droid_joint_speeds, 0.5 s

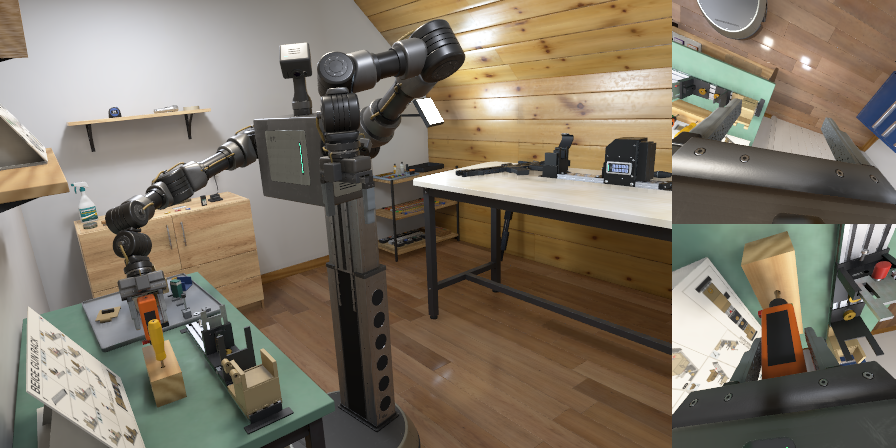R joints 75 -4 -82 38 -60 3 51, 661 66 1012, 12 49 -86, -97 23 0, 56. L joints -4 123 9 120 -75 30 128, 353 513 1282, 0 0 -100, 0 100 0, 110. Torso joints 899. Base. Camera 990 1221 1527, -62 -74 -27, -74 66 -9

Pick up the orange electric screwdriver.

[0.00, 0.01, 0.00, 0.01, 0.00, 0.00, 0.00, 0.71, 0.00, 0.00, 0.00, 0.00, 0.00, 0.00, 0.00, 0.00, 0.000, 0.000, 0.000, 0.000]
